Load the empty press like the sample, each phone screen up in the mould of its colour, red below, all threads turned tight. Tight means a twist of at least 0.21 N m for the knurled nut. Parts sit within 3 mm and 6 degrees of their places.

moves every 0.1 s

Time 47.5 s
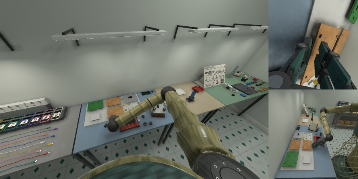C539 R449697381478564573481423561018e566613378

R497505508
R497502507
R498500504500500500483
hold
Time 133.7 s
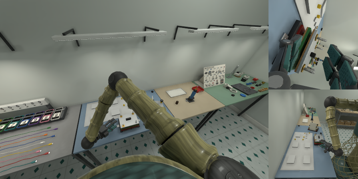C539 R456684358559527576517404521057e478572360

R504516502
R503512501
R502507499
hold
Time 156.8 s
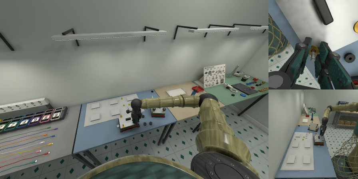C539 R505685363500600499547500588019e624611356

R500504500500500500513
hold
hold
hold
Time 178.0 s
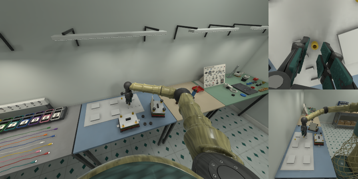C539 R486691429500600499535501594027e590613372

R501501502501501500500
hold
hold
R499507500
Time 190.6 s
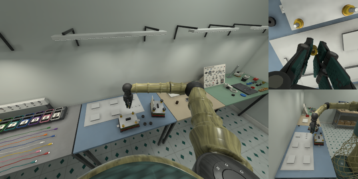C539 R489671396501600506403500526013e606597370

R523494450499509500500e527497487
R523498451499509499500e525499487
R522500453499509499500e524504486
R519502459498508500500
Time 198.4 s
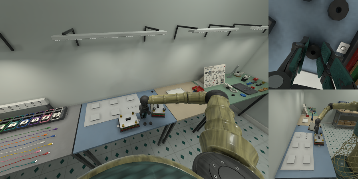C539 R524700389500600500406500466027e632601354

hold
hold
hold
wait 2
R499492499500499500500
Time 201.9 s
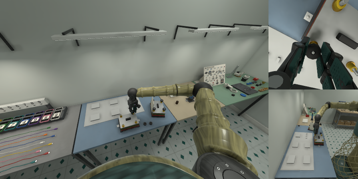C539 R498678387500600500409500458027e614596366

R500500500500549501500
R500500500500550501500e503508497
R500500500499550501500
R500500500499549501500e503507497
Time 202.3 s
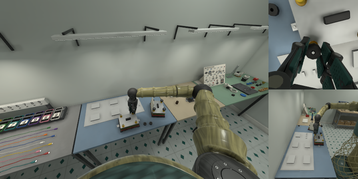C539 R498678387500600500405500532027e614599365

R501499500500549501500
R501499500500550500500e502509497
R501499500500550500500
R500499500500549501500
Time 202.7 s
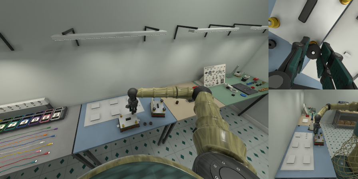C539 R498678387500600500454500589027e615602364

R500499500500549501500e502507497
R501499500500550500500
R501499500500550500500e502508497
R501499500500550500500
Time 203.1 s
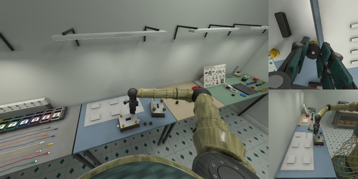C539 R498678387500600500528500596027e616606363

R501499500499549500500e502508497
R501499500499549501500
R501499499500549501500e501508497
R501499500500550500500
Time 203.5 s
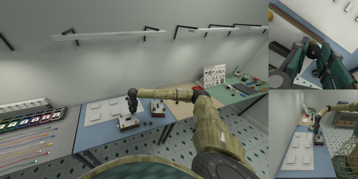C539 R498678387500600500586500551027e616609362

R501499500499550500500e501508497
R501499500499550501500
R501499500500549501500e500507497
R501499500500550500500
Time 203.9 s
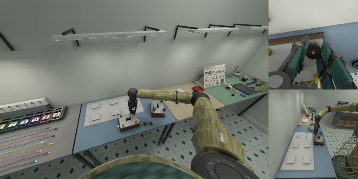C539 R498678387500600500597500477027e616613361

R501499500500550500500e501510496
R501499500500551501500
R501499500500552501500e501510496
R501499500500552500500
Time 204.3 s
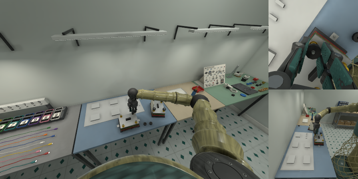C539 R498678387500600500552500415027e616617360

R501499500500538500500
R501499500500516500500
hold
R501499500500500500500
R500500500
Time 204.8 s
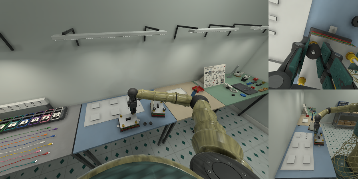C539 R498678387500600500529500404027e615618359

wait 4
R500500500500500500500
hold
hold
hold
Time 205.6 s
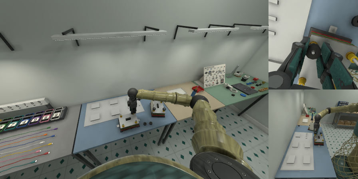C539 R498678387500600500529500404027e615618359

R500500500500499500511
hold
hold
R500499499
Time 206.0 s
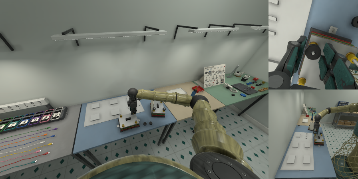C539 R498678387500600500530500404038e615618359

R500499499500493500500
R499500499500473500500
R499500500500456500500e500492503
R500499500500449500500
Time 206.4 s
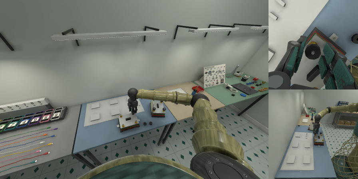C539 R498678387500600500570500428038e615616360

R500499500501449500500e501492502
R500500499501449500500
R499500499500450500500e500492503
R499500500500450500500
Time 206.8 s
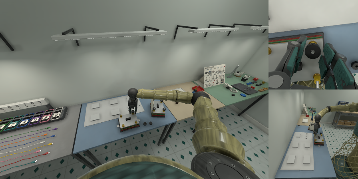C539 R498678387499600500600501498038e616612361

R499499500500450500500e499492503
R500499500501451500500
R500500500501451500500e500493502
R500499500500450499500
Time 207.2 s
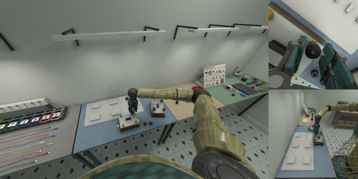C539 R498678387500600500573500568038e616608363

R500500500500451499500e500494502
R500500500500451500500
R500500499500451500500
R500499499500450500500e500492502
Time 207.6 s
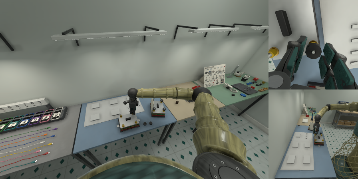C539 R498678387500600500506500600038e615604364

R499499500500450500500
R499500500500451500500e499494502
R499499500501451500500
R500500499501451500500e501494501
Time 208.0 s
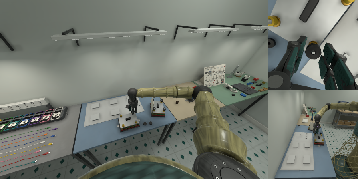C539 R498678387500600500436500577038e615601365

R500500500500451500500
R500499500500450500500e498494502
R500499500500451500500
R500500499500451500500e498493502
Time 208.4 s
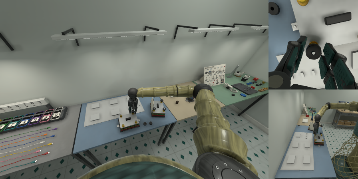C539 R498678387499600499401499511038e615598365

R499499500501451500500e497495502
R499499500501450500500
R500500500501450500500e500494501
R500500499501451499500
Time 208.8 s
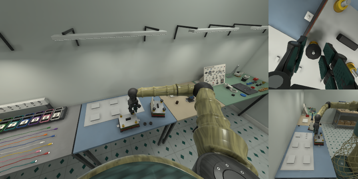C539 R498678387499600500420500440038e615595366

R499500499500453499484e498496502
R499499500500484500500
R500500500500525500500
R500500500500545500500e500506499
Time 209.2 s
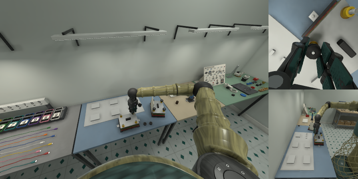C539 R498678387500600500421500438027e614594367

R500500500499549500500
R500500500499550500492e502507498
R500500500500550500500
R500500500500550500500e501507498
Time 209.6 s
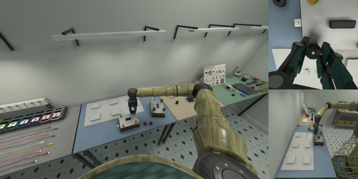C539 R498678387500600500400500510027e614597366

R500500500500549500500
R500500500500550501500e502508497
R500500500500550501500
R500500500500549500500e503509497
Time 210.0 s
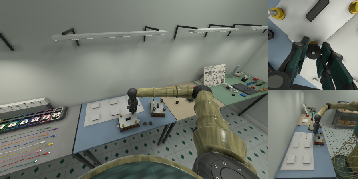C539 R498678387500600500435500576027e615600365

R500500500500549500500
R500500500500550501500
R501500500500550501500e501508497
R501499500500549500500
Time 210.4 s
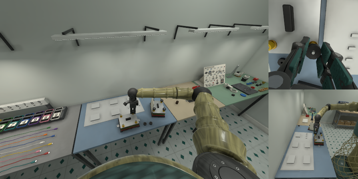C539 R498678387500600500505500600027e615604364

R501499500500549500500e501508497
R501499500500550500500
R501499500499549500500e502508497
R501499500499550501500
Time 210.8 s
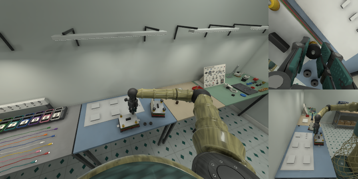C539 R498678387500600500572500569027e615607363

R501499499500550501500e501508497
R501499499500550500500
R501499499499549500500e500509497
R501499500499549500500
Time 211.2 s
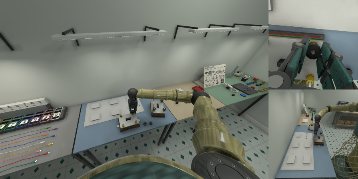C539 R498678387500600500600500500027e616611362

R501499500499550501500e502509496
R501499499500550501500
R501499499500551500500e500509497
R501499500500552500500
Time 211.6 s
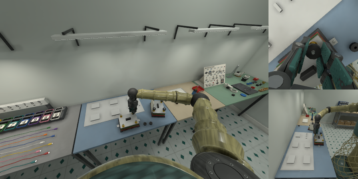C539 R498678387500600500571500429027e616615360

R500499500500551500500e500511496
R501499500500542500500
R501499500500522501500
hold
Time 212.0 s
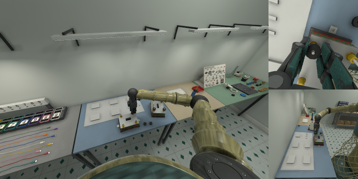C539 R498678387499600500529500404027e616618359

R501499500500500500500
hold
R500500500500500500500
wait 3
R500500500500500500500
hold
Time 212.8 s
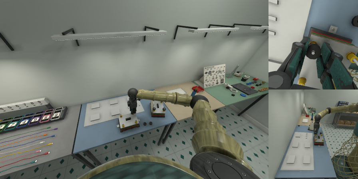C539 R498678387499600500529500404027e615618359

hold
hold
R500500500500500500500
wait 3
R500500500500500500511
R500500500500499500500
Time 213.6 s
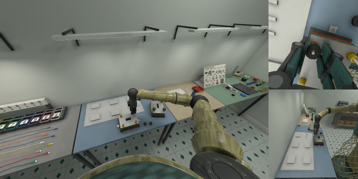C539 R498678387499600500528500404035e615618359

hold
R500500499500499500500
R500500499500498500500
R500499499500482500500
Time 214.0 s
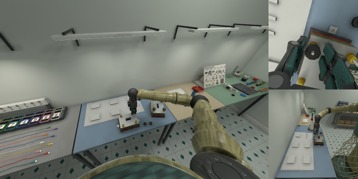C539 R498678387499600500534500406038e616618359

R499499500500461500500e500493503
R499500500501450500500
R499500500501448500500e500491503
R500499500500448499500
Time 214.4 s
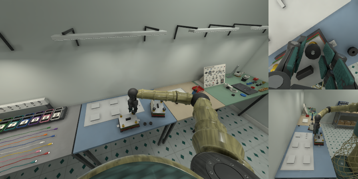C539 R498678387500600500589500455038e616614361

R500499500500451499500e500491503
R500500499500451500500
R499500499500450500500e501493502
R499499500501450500500
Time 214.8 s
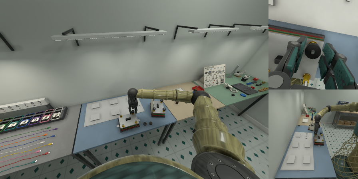C539 R498678387500600500596500529038e615610362

R500500500500451500500e501492502
R500499500500451500500
R500499500500451500500e500493502
R500500499500451500500
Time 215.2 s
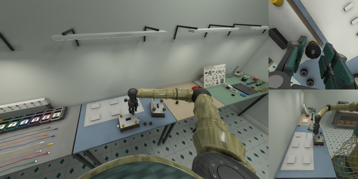C539 R498678387500600500550500587038e615607363

R500500499500450500500e500493502
R499499500501450500500
R499499500501450500500e499494502
R500500500500451500500
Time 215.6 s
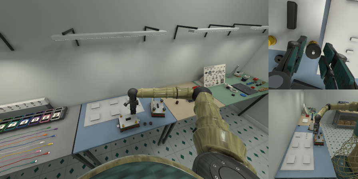C539 R498678387499600500476500597038e615603364

R500500500500451500500e499493502
R500499500501451500500
R500500499500451499500e499494502
R499499500500450499500
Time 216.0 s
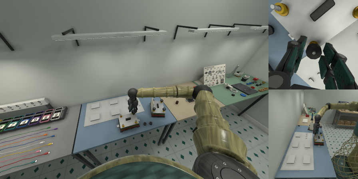C539 R498678387500600500416500554038e615600365

R499500500500451500500e499494502
R500500500500451500500
R500500499501451500500e500494501
R499499500501450500500
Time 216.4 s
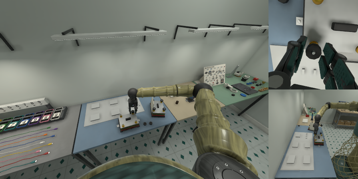C539 R498678387499600500402499481038e614597366

R500500499500450500500e500494501
R500499500500451500500
R499499500501451500500e497495502
R499499500501470500484
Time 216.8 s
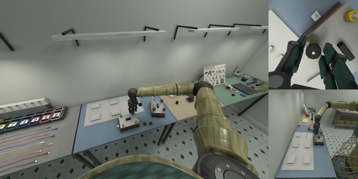C539 R498678387499600500439500421038e614594366

R500500499500509500500
R500500500499539500500e500505499
R500500500499548500500
R500500500500550500500e501508498
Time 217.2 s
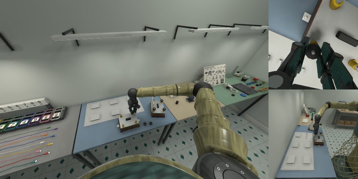C539 R498678387500600500406500465028e614595366

R500500500500550500500
R500500500499549500490e501508498
R500500500499549500500
R500500500500550500500e502507498
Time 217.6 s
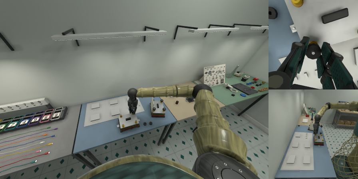C539 R498678387500600500408500539028e614599366

R500500500500550500500
R500500500500550501500e502508497
R500500500500550501500
R501500500500550500500e502509497
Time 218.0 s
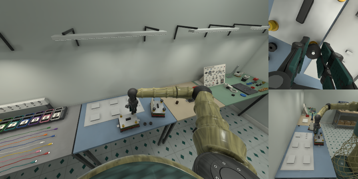C539 R498678387500600500461500592028e615601365

R500500500500550500500
R501500500500549500500
R501500500500550501500e501508497
R501500500500550501500
